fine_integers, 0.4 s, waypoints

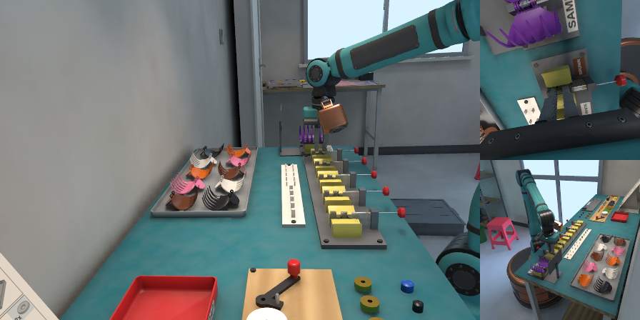R 257 -393 56, 3 -2 -100, -91 41 -4, 13. Camera 826 580 365, -29 -91 -29, -95 32 -5
25739,-39338,5587,-16903,26244,-525,1280

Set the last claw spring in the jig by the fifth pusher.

25707,-39327,5582,-16906,26248,-507,2780
